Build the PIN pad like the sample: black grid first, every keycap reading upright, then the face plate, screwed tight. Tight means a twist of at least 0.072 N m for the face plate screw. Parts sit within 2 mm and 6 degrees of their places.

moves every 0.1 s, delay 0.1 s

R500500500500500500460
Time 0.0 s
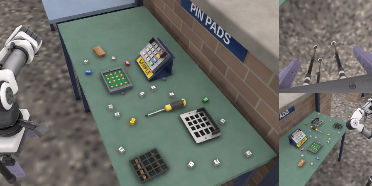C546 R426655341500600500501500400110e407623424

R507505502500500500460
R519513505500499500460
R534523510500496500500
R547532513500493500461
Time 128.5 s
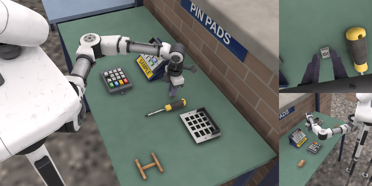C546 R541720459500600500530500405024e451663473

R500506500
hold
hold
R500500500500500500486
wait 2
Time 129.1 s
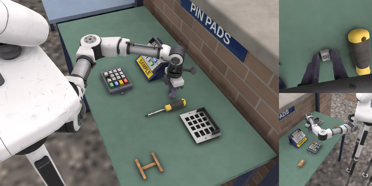C546 R541723459500600500531500405024e451664473

hold
hold
hold
R500499500
R499492500500500500495
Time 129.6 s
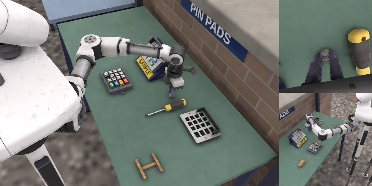C546 R541723459500600500531500405015e451664473

R496483501500502500504
R481475506500509500500
R465473511500518500500e464487502
R448480517500528500500e447491501
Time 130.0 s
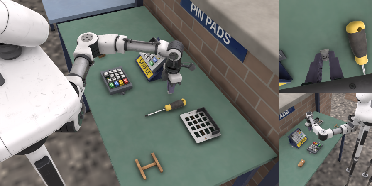C546 R536716461500600500523500403015e448662473

R439489519501535500500e438498498
R434497520501539501500e435505494
R433499520500540501500e435507489
R433500521500540501500e436507484
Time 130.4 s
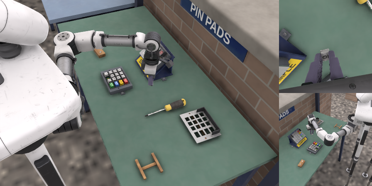C546 R515711467501600500483501402015e425661472

R433499521500540500500e437506479
R434498521501540500500
R434499520500539500500
R436500520500536501500e449508470
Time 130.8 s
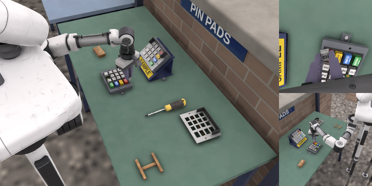C546 R489711476501600500434500425015e399664464

R440502520501530501500e456507470
R455505515501519501500e467507476
R471508509500509500500e481508484
R487508504e491504494
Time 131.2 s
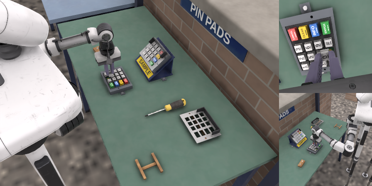C546 R464712483500600500409500458015e381668453

hold
hold
hold
R500506500
R499511501
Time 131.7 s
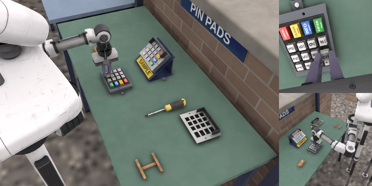C546 R462713484500600500409500459015e379669451

R499512501
R500508500
R500504500
R500502500
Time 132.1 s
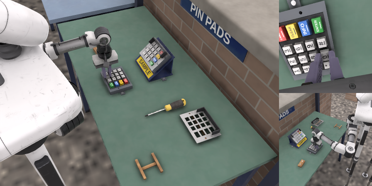C546 R462717484500600499409500459015e379671451

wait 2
R500497500
R500493500
R500493500
R500496500
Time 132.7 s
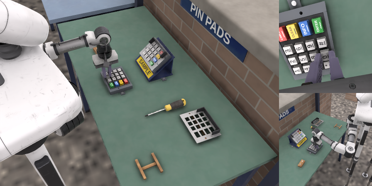C546 R462716484500600500409500459015e379671451

hold
hold
hold
R500502500
R500505500
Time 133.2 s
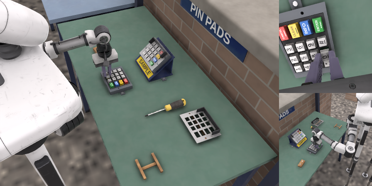C546 R462715484500600500409500459015e379670451

R500507500
R500506500
hold
hold
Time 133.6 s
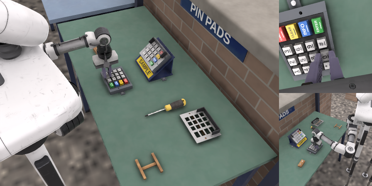C546 R462717484500600500409500459015e379671451

R500501500500500500510
R500501500500500500506
hold
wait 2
R501494500
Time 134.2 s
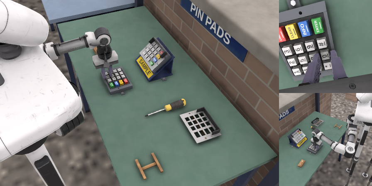C546 R462718484500600500409500459021e379671451

R503488499
R515486492e508488508
R529490484
R545494475
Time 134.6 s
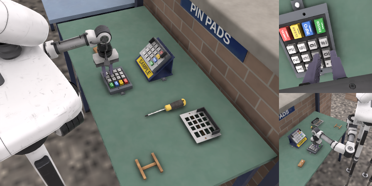C546 R464714483500600500409500459021e380669452

R554497470
R559499467500501500500e546493529
R559499467e553493528
R560499467e556493525
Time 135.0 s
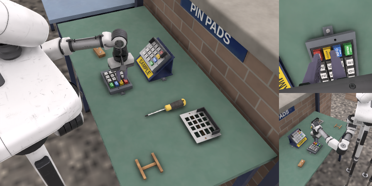C546 R484712472500600500408500460021e395667462

R560499467499501500500e560493522
R560500467
R560497467
R559499467500501499500e564497509
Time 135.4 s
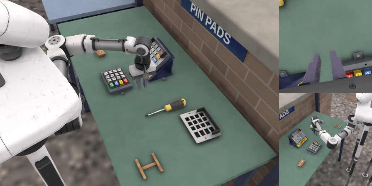C546 R508712459499600500408499461021e419664471

R559499468e567494503
R560499468500501499500e567493498
R560500467e568497493
R560498467500501499500e567496488
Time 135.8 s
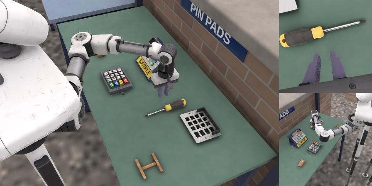C546 R532712446499600500407499462021e446662473

R560499467e564497484
R560499468e563498479
R560498468500501499500e562497474
R558499469e557497471
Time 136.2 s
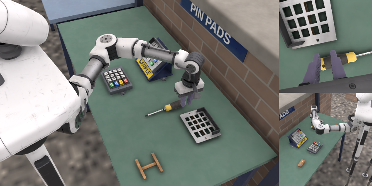C546 R556711433499600500407499463021e472660467

R554501471
R541505479
R526509487
R512507496
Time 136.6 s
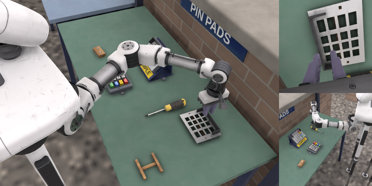C546 R576712421499600500407499464021e493660455

hold
hold
hold
hold
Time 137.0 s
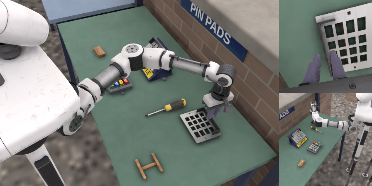C546 R579714419500600500407500464021e496661453

R500505500500500500497
R501511500
R501513500
R500511501
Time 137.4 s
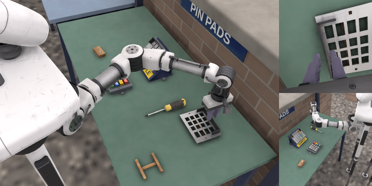C546 R580716419500600500407500464021e496663453

R500509501
R500508500
R500505500
hold
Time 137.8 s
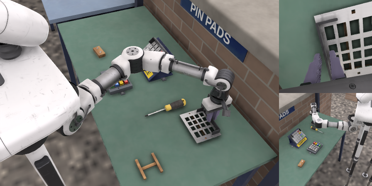C546 R580720420500600500407500464018e496665453

hold
hold
R500500500500500500482
hold
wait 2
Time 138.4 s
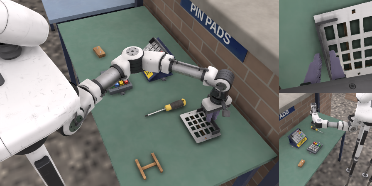C546 R580720420500600500407500464011e496665454

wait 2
R500499500
R500494500e499492500
R497486502
R484479510
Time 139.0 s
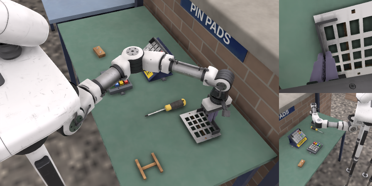C546 R580720420500600500407500464004e495664454

R470477520
R455483531e456493528
R446490537500499501500e446495530
R441496540e439499529
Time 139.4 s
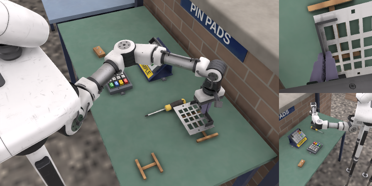C546 R570712427501600500407501464004e485661460

R441498541500499501500e439503524
R441498541e435503520
R441499541500499501500e436500514
R441499540e436500509
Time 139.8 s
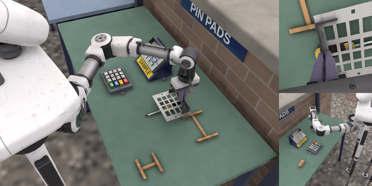C546 R547711443501600500407501463004e460661471

R441498540e435504505
R441497541499499501500e437503500
R441498541e436504496
R442499541500499501500e440503491
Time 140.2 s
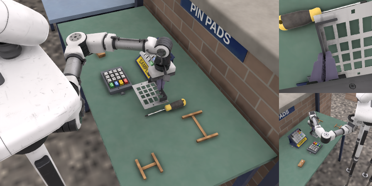C546 R523710459501600500408501462004e434662473

R443497540e442502488
R442499540500499501500e446504485
R443496541e450501483
R443500540500499501500e453504481
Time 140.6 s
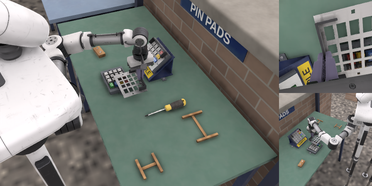C546 R500710475500600500408500461004e410663469

R447500537e462503482
R459503528e473504486
R473505519500499500500e482503490
R488505509
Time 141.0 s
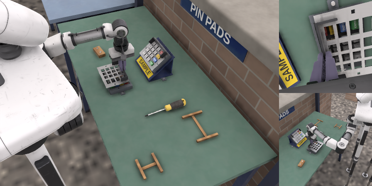C546 R479710490500600500408500460004e394665462

R496502503
hold
hold
R509499496499500501500
